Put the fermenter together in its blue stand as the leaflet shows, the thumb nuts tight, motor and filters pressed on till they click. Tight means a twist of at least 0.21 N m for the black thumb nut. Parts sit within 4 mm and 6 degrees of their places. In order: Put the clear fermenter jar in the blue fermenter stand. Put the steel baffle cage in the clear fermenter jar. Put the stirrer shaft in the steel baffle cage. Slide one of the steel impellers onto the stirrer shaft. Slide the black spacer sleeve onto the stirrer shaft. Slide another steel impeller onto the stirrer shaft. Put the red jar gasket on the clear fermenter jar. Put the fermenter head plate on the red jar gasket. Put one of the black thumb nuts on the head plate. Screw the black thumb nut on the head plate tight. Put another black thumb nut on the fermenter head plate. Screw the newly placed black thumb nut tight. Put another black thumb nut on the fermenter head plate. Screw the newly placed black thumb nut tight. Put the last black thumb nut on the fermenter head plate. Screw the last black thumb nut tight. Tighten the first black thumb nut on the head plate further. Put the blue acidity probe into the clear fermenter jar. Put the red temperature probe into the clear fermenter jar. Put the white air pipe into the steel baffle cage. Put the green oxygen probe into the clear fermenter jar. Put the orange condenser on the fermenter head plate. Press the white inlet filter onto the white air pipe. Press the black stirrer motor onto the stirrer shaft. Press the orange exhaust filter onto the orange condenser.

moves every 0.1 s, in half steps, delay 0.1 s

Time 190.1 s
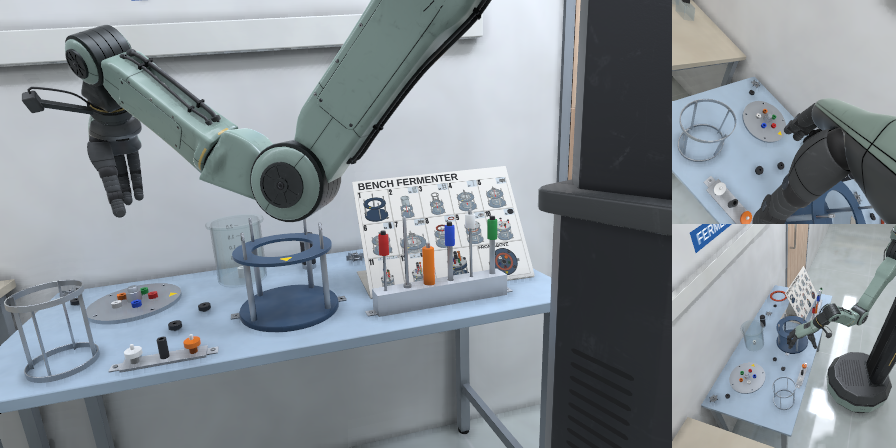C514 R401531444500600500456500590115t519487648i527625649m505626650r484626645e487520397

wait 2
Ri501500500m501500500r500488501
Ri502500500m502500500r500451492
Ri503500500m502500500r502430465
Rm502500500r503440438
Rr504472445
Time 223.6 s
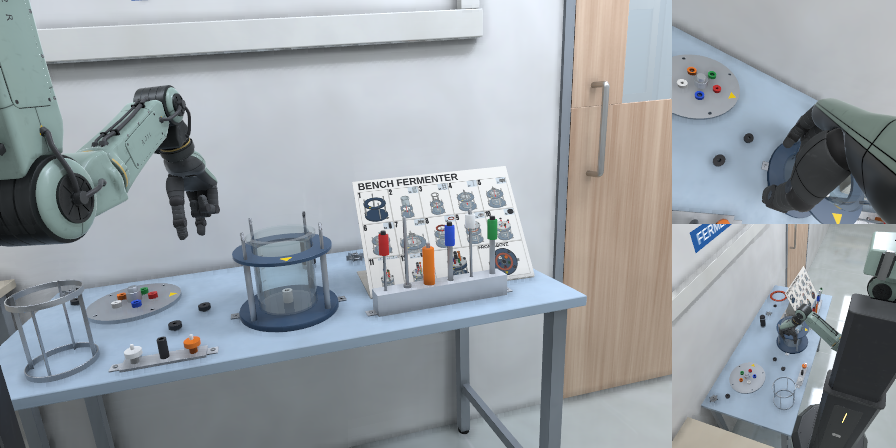C514 R419553474500598481508519598043t519514649i519599650m508553590r487549580e414517374

R428510468505466503500
R428508468505466503500
R427508470505466503500
R429508471504466505500
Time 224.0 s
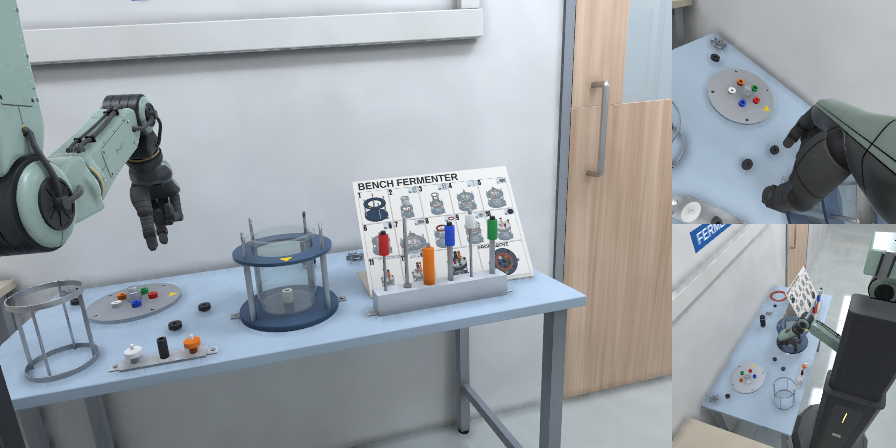C514 R403555468505599487481514597043t519513649i519599650m508553590r487549580e414517364

R429508471506466506500
R429508471506468506500
R428508468504466505500
R427508470504466505500
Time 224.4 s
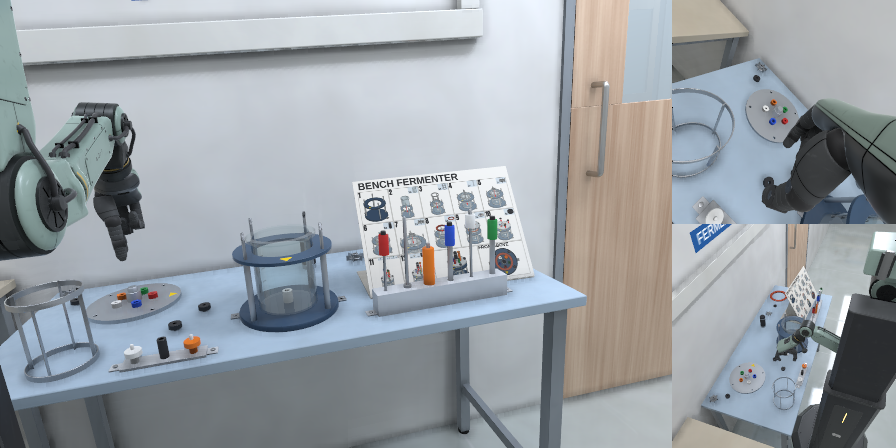C514 R387557461506600492456509590043t519513649i519599650m508553590r487549580e416516358

R429510471503466506500
R429510471503466506500
R429508471503466506500
R433508471503468506500
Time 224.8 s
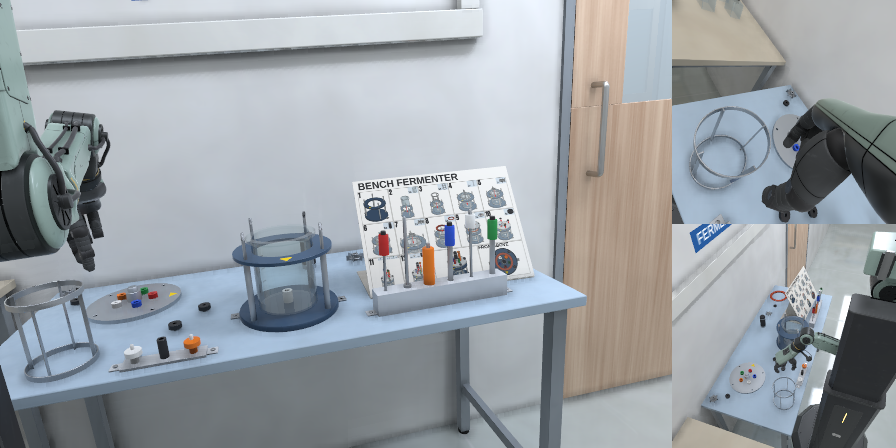C514 R371559454505600497434505575043t519513649i519599650m508553590r487549580e419516357

R439508474502470508500
R451506481501478507500
R467504488500486504500
R483502493501492503500
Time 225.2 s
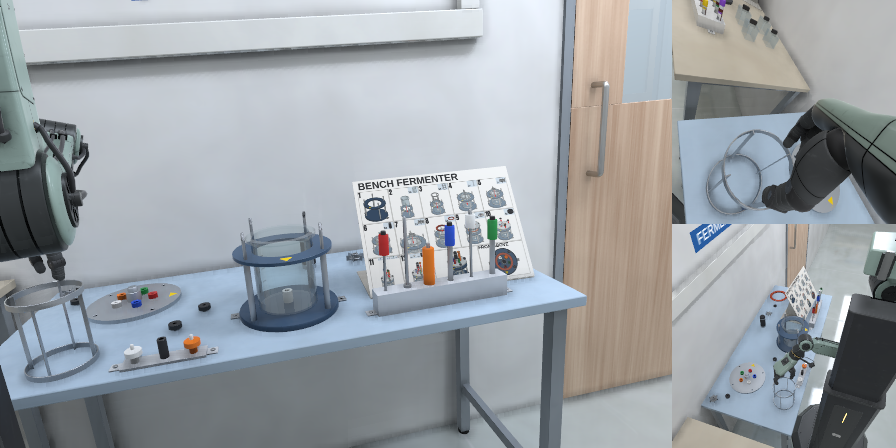C514 R357560449501600500419501559043t519513649i519599650m508553590r487549580e420516358

hold
R500500500
hold
hold
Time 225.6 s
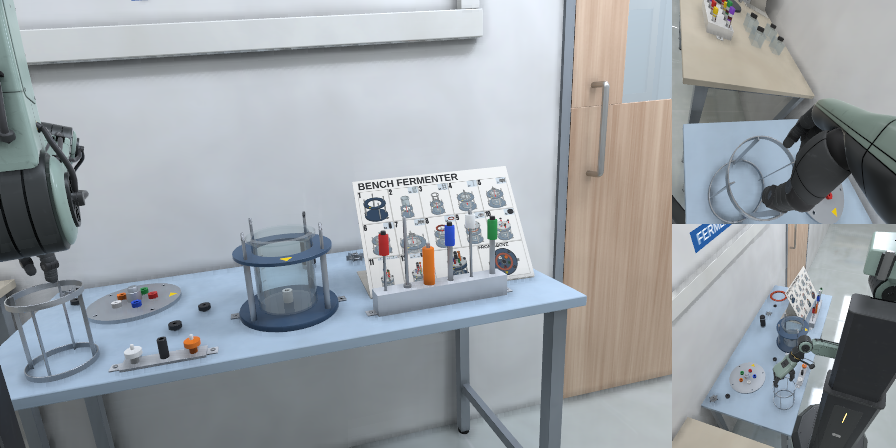C514 R355560448500600500417500556043t519513649i519599650m508553590r487549580e420516358

hold
R499500502
R501502503
hold
R500500500
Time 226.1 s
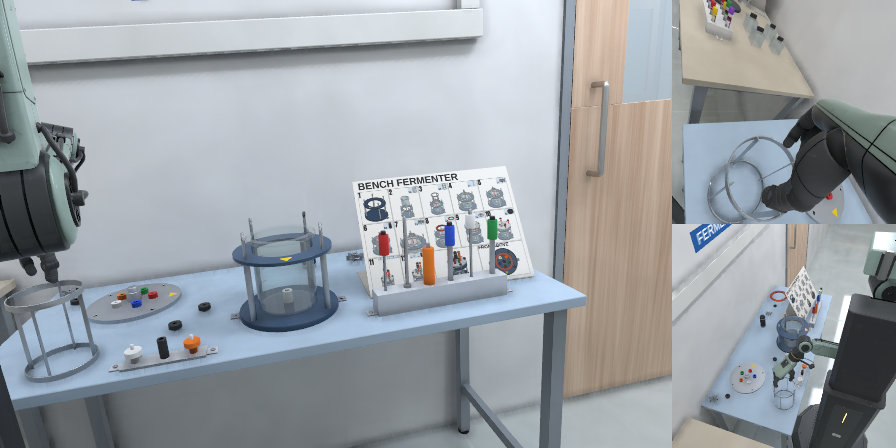C514 R355561448500600500417500556043t519513649i519599650m508553590r487549580e420516359

hold
hold
R501522498
R501544498
R501554498
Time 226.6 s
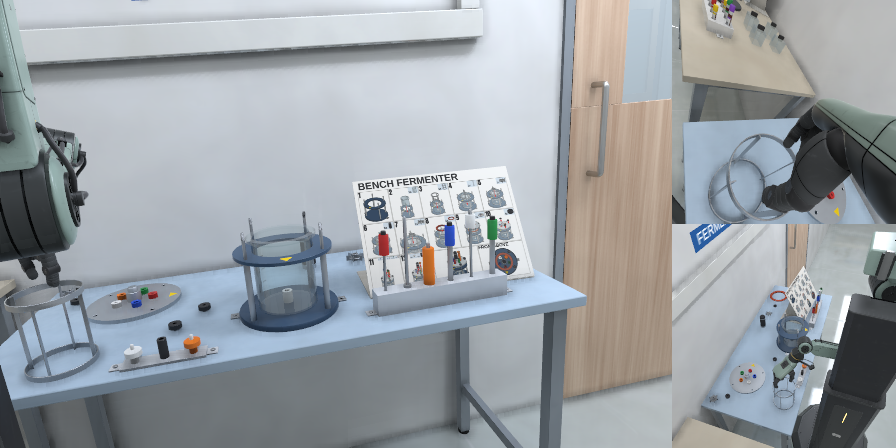C514 R355564448500600500417500556043t519513649i519599650m508553590r487549580e420516358

R500556500
R500548500
R500536500
R501520498
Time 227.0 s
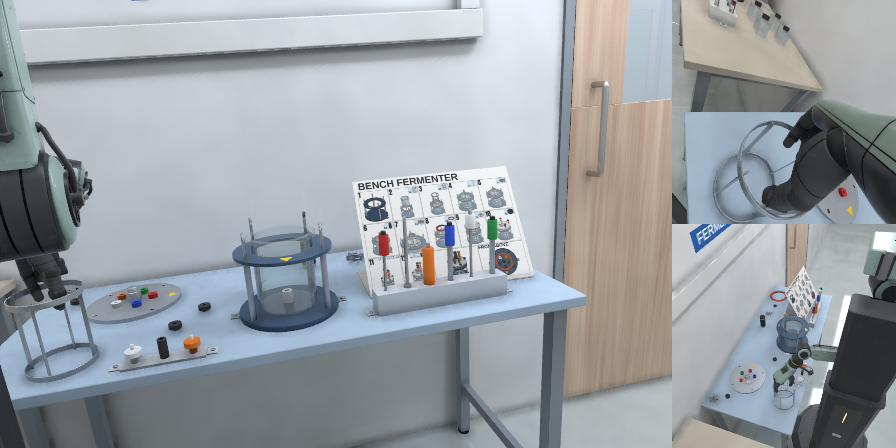C514 R355575448500600500417500556043t519513649i519599650m508553590r487549580e421516358

hold
hold
hold
Rt498490501i504511500
Rt498491501
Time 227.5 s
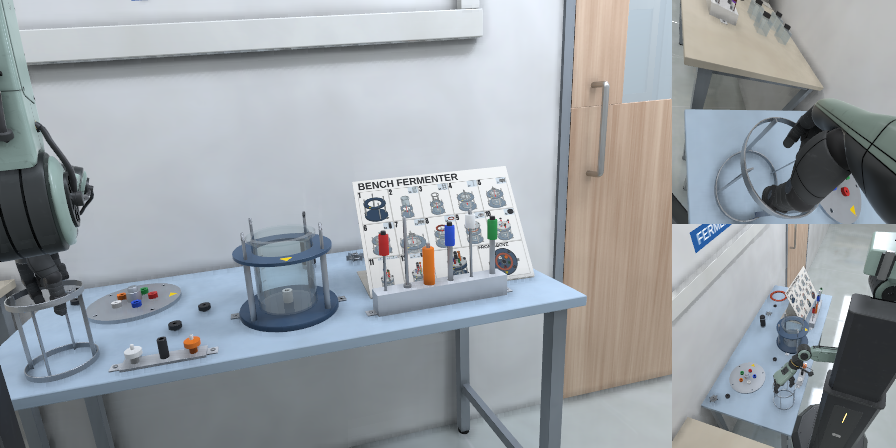C514 R356577448500600500417500556043t519513649i519599650m508553590r487549580e421516357

Rt497491501i504511500
Rt495487499i505511499
Rt493483497i505511499
Rt491475493i505511499
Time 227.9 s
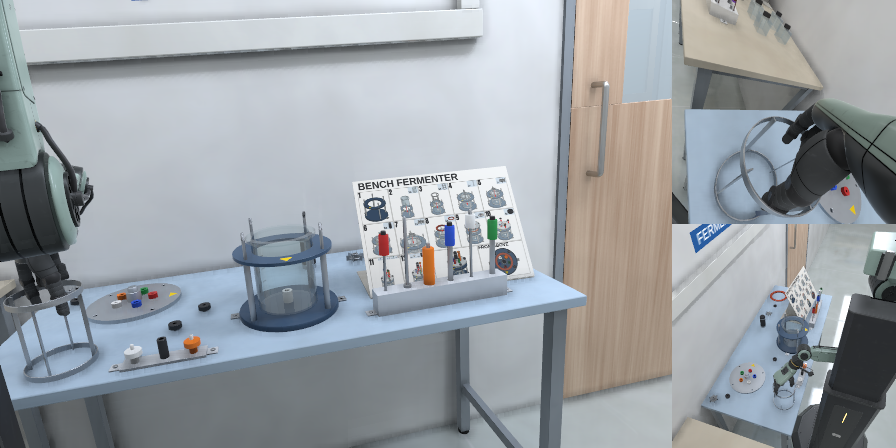C514 R356577448500600500417500556053t516507651i524606651m508553590r487549580e421516358

Ri505511499
Rt494475493i505511499
Rt496475492i503511499
hold
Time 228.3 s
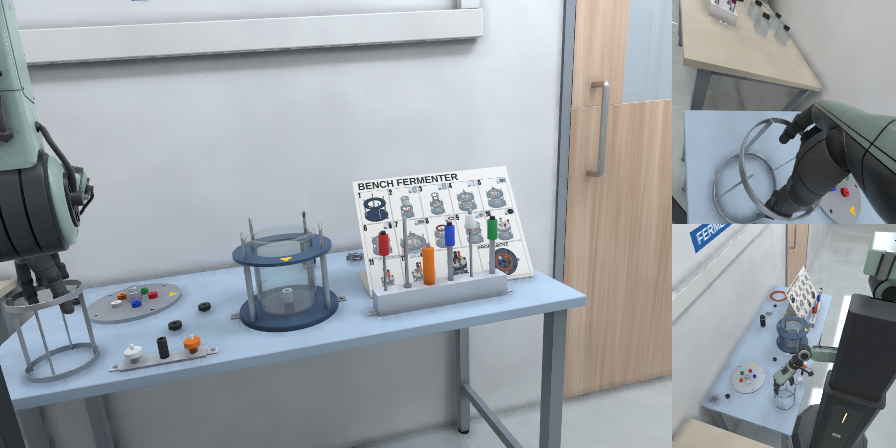C514 R355577448499600501417499556056t510502650i529602652m508553590r487549580e421516357

hold
R502484501
R503464502
R509442508
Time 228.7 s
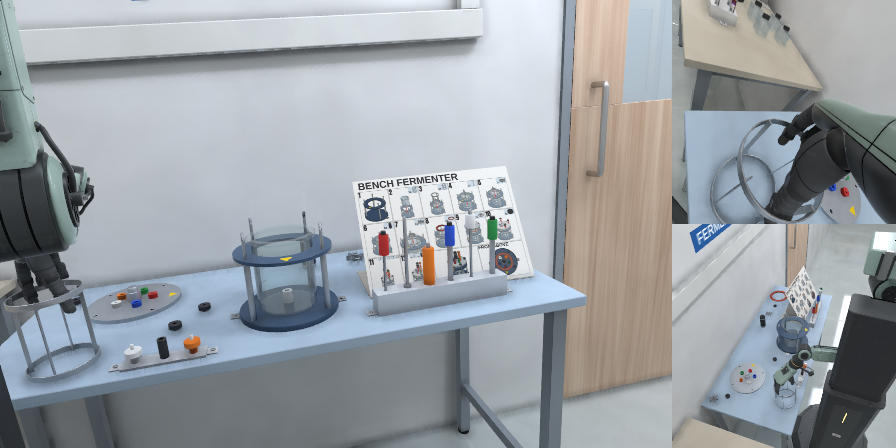C514 R356576448499600500417499556057t510498649i529598653m508553590r487549580e421516357

R522426515
R548428529500500500500
R570438542502500501500
R579442547502502501500
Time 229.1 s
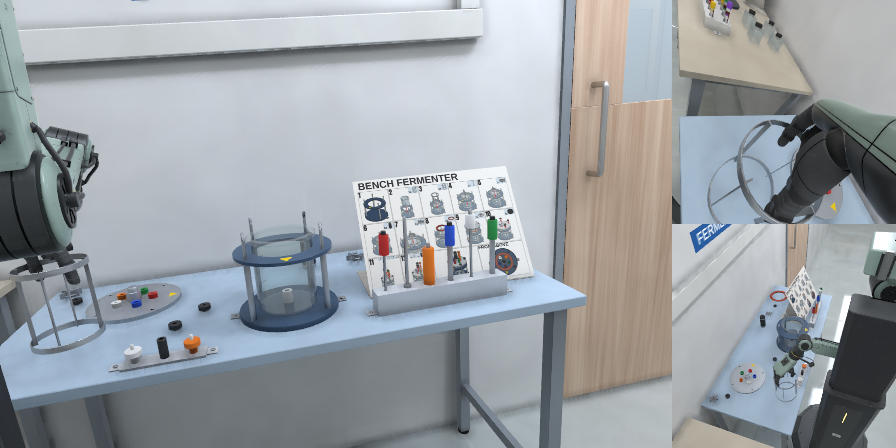C514 R361562451499600501417499556056t510499649i529596653m508553590r487549580e419516358

R578442549502502501500
R578444549
R581442548500502500500
R581442548502502501500
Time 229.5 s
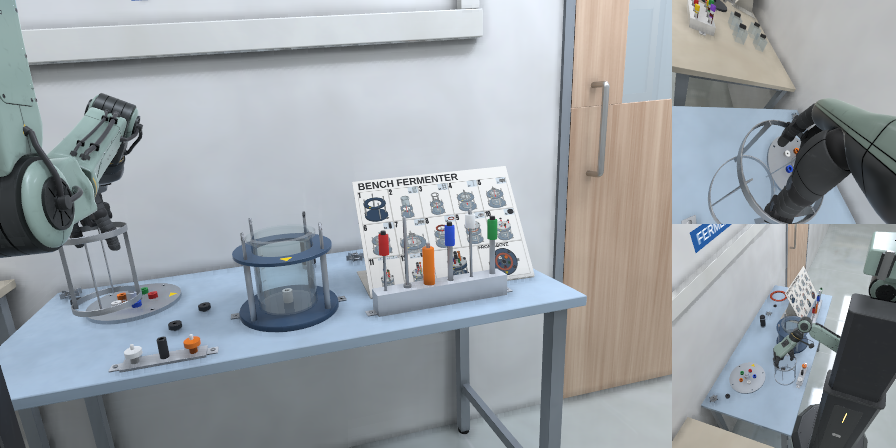C514 R378549462498600502418497557056t510499649i529596653m508553590r487549580e414517365

R581442548503502499500
R581442548
R581442548500502500500
R578442549502502501500
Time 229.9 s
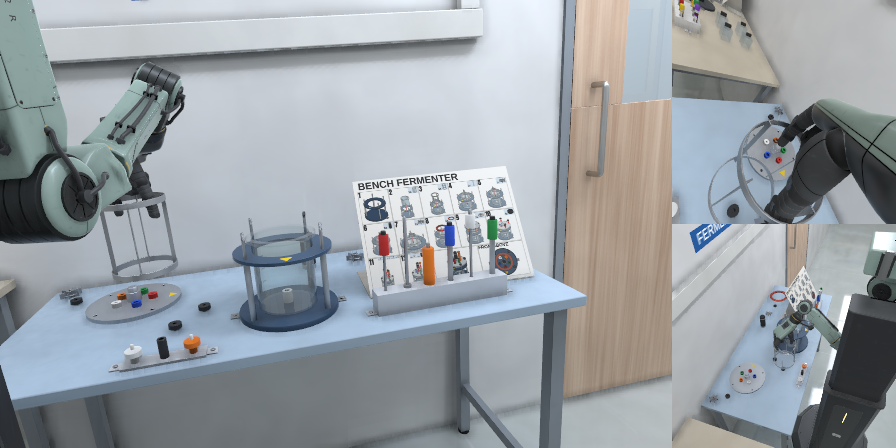C514 R396537472497600504419495558056t510499649i529596653m508553590r487549580e415517379

R578442549
R581442548503502499500
R582444546
R586450542502502501500
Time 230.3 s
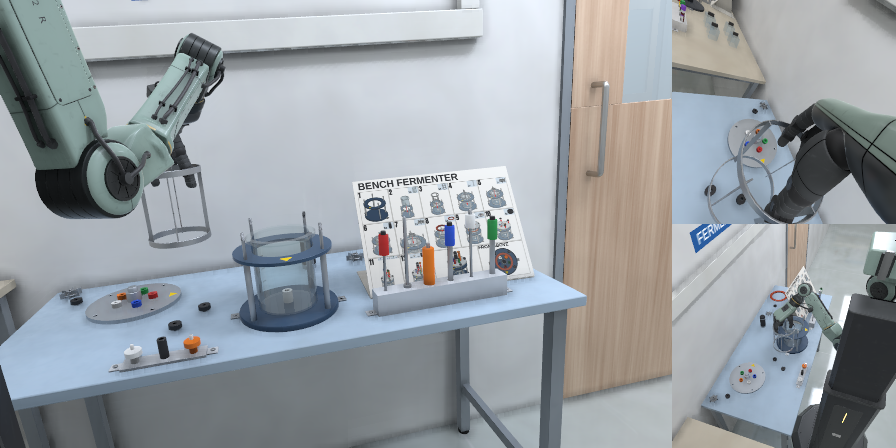C514 R413524483495600506419493559056t510499649i529596653m508553590r487549580e422514396

R591458538502502501500
R598474530502502501500
R602488519501504503500
R603506508
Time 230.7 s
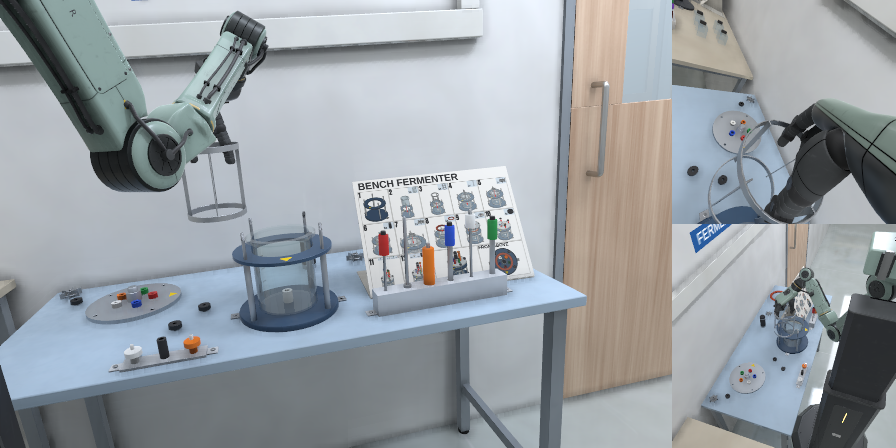C514 R434516492494600507420491560056t510499649i529596653m508553590r487549580e433509409

R602522498502502501500
R594530492501502503500
R585534488
R566528489500502500500
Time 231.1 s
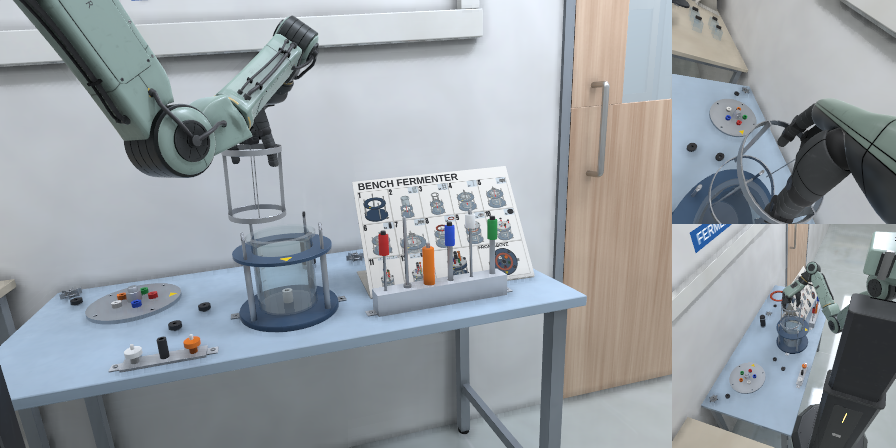C514 R456520492491599508422488561056t510499649i529596653m508553590r487549580e443505411

R543520492
R521508496
hold
hold
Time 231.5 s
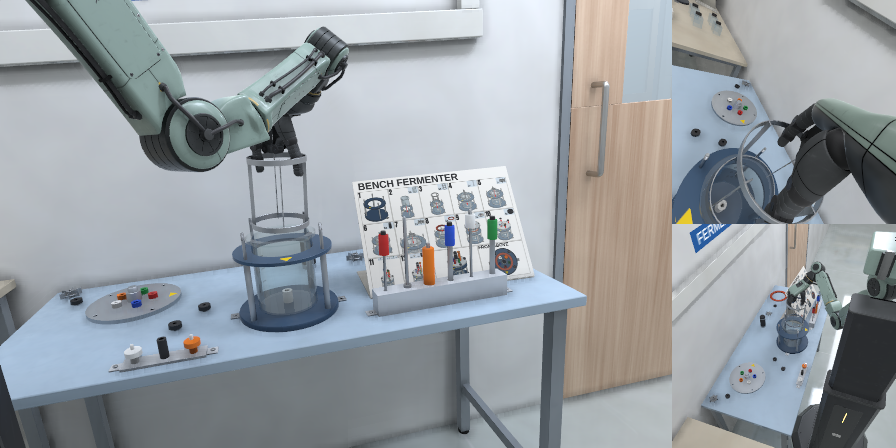C514 R467525491490599508422487562056t510499649i529596653m508553590r487549580e447504411

hold
R497506505502502504500
R495514509507504508500
R498520503
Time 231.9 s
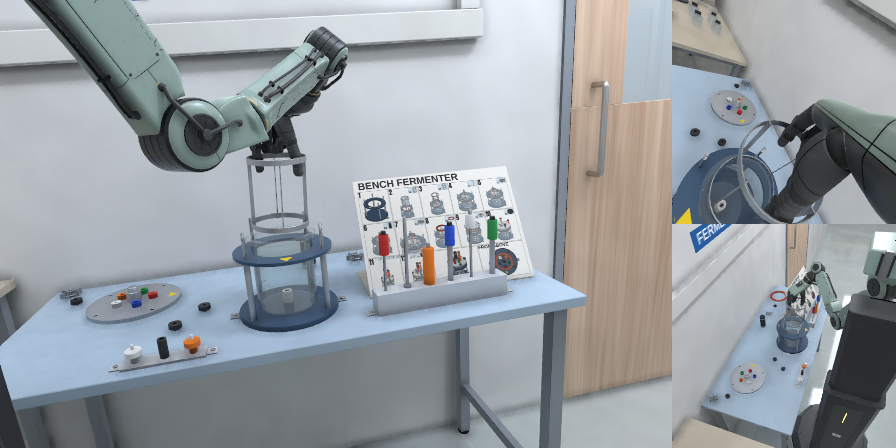C514 R466525491489599509423486562056t510499649i529596653m508553590r487549580e447504411

R503520499
R507514495
R509510492
R502510497498500496500
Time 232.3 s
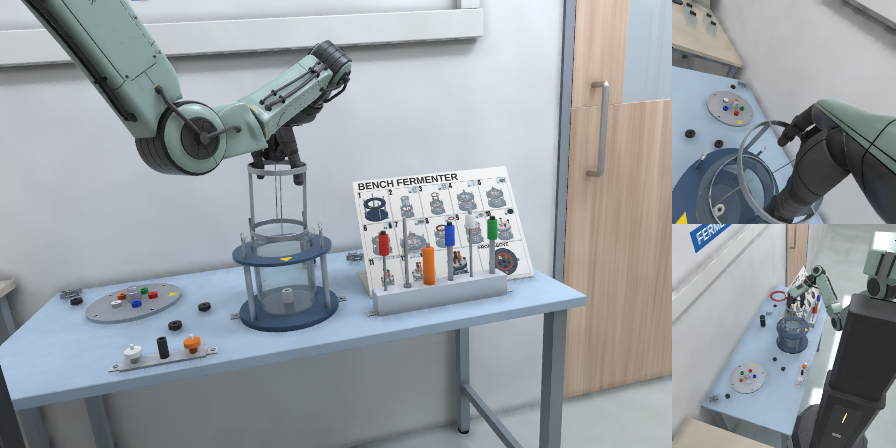C514 R467530492487599511424483562056t510499649i529596653m508553590r487549580e447505409

R494514503495500493500
R489516507495500493500
R491514508495500493500
R494506506496500495500
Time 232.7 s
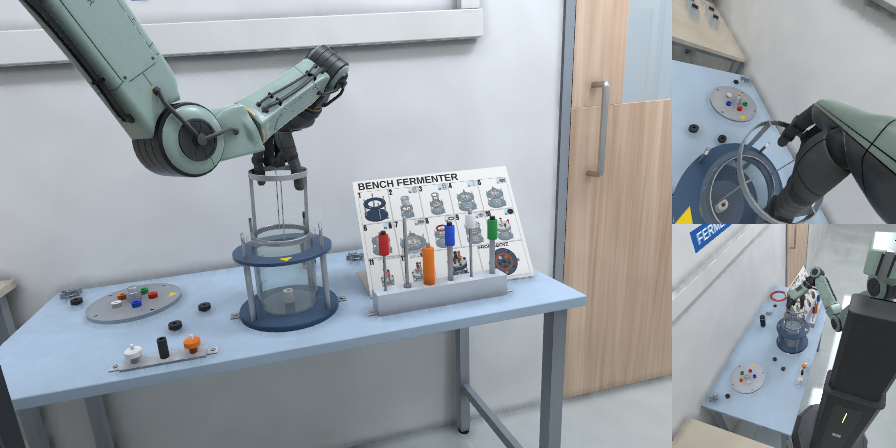C514 R466533492490599508423487563056t510499649i529596653m508553590r487549580e445505409

R497500501
hold
hold
hold
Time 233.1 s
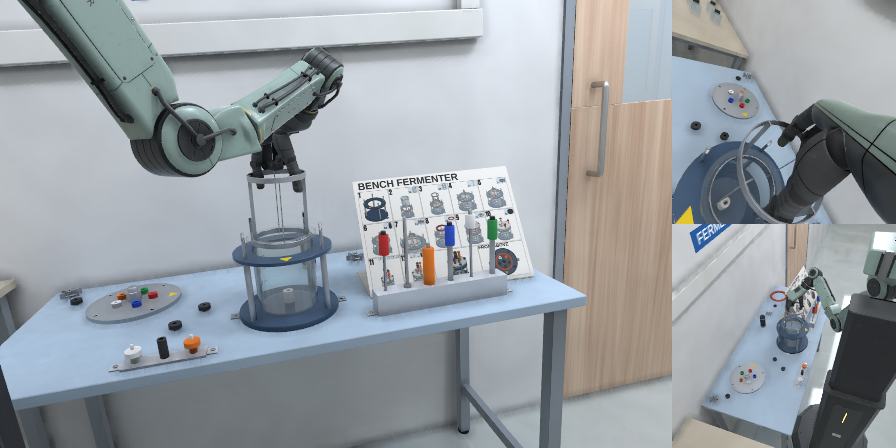C514 R465534493492600506423490563056t510499649i529596653m508553590r487549580e445505410

hold
R494516506498500496500
R487534511495500493500
R488552509494500494500
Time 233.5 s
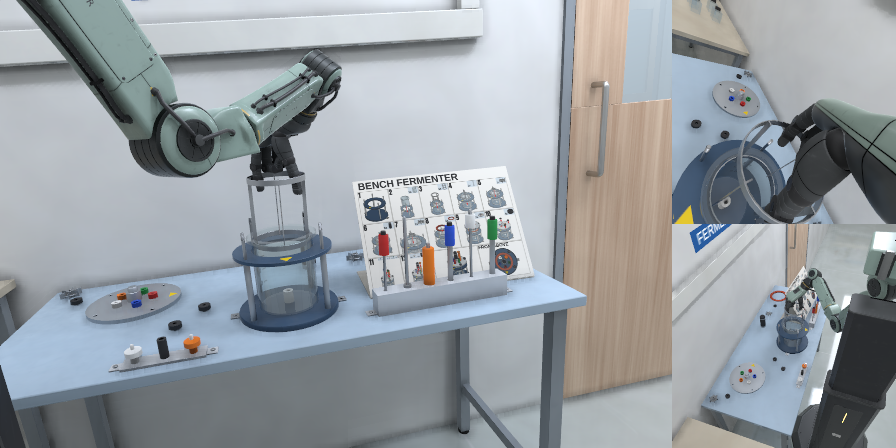C514 R465537493494600505423492563056t510499649i529596653m508553590r487549580e444505410

R496564502
R500568500
R501568498
R499568497
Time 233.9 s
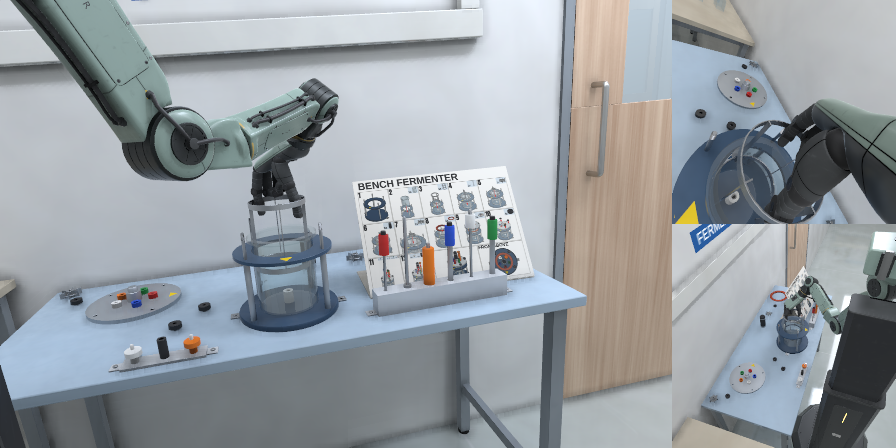C514 R464551494496600503423495563056t510499649i529596653m508553590r487549580e442506409

R499568497
R498566499
R500560500
R500544500
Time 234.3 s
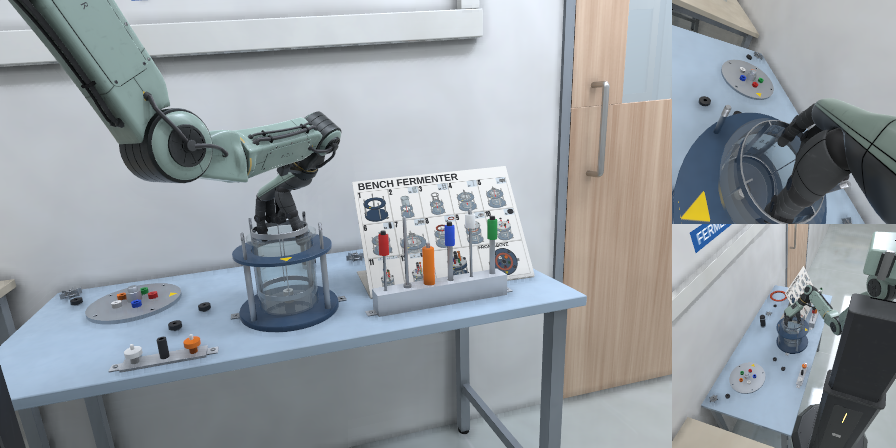C514 R463567494496600503423495563056t509499649i529596653m508553590r487549580e441507408

R500530500
R498514499
hold
Ri496507499
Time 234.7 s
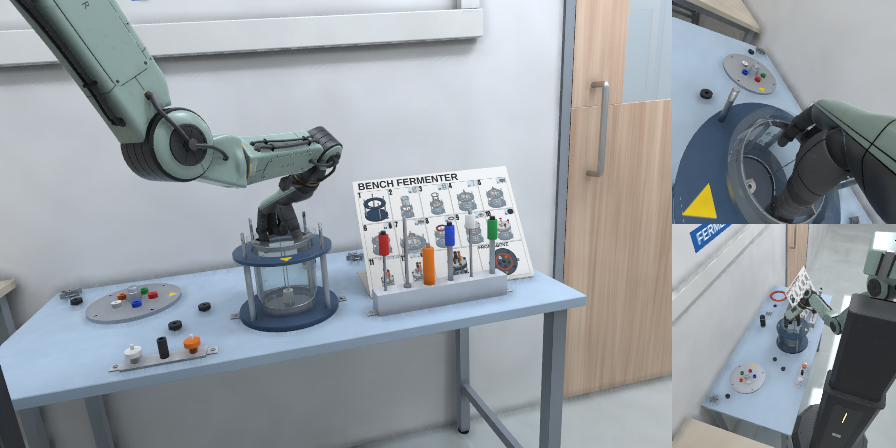C514 R463572494496600503423495563056t509499649i529596653m508553590r487549580e442506409

hold
Rt501497500i497506499
Rt501501501i499509499
hold
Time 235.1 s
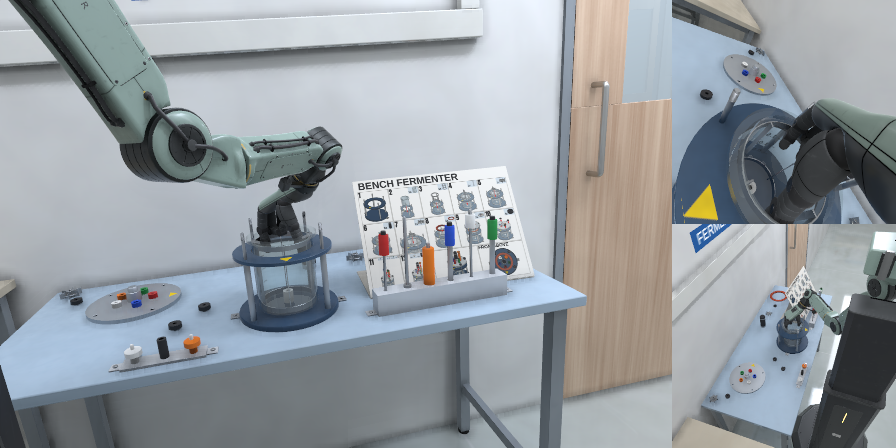C514 R463573494496600503423494563057t509496648i525594652m508553590r487549580e441507409

Rt499498499i500505499
Rt498496499i499503499
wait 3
Ri498504499
Rt500498500
Ri497505499
Ri498505499
